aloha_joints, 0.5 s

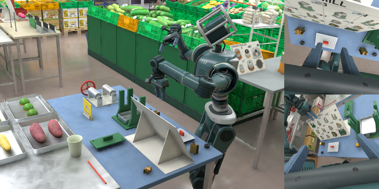R joints 36 69 14 131 -56 79 28, 316 -203 1311, 34 80 -49, 66 -57 -48, 110. L joints 109 60 -92 107 -67 102 81, 394 264 1161, -14 -9 -99, 52 -86 0, 42. Torso joints 478. Base. Camera 575 1844 1861, -5 -92 -40, -100 4 3
[1.894, 1.051, -1.609, 1.871, -1.173, 1.782, 1.415, 0.38, 0.633, 1.207, 0.243, 2.292, -0.980, 1.373, 0.481, 1.00, 0.478, 0.000, 0.000, 0.000]

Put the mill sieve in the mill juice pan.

[1.894, 1.050, -1.609, 1.867, -1.173, 1.783, 1.412, 0.38, 0.788, 0.949, -0.147, 2.185, -1.106, 1.289, 0.336, 1.00, 0.478, 0.000, 0.000, 0.000]
